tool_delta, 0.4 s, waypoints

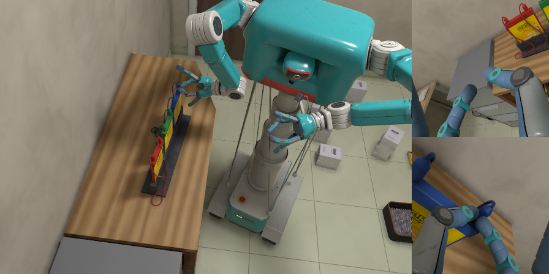R -31 999 1045, -94 26 23, 23 -2 97, 0, tips 0 -12 123, 96 0 109, 0 2 119, -95 0 109. L 255 871 719, -95 21 -23, -24 0 97, 16, tips 0 15 123, 96 0 108, 0 -15 123, -96 0 108. Base. Camera 1196, 5 78 63, 100 -6 0

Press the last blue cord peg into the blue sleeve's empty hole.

R505500501500501500499t500512493i498500502m500489493r502500502 L500500500t500500500i499500500m500500500r500500500
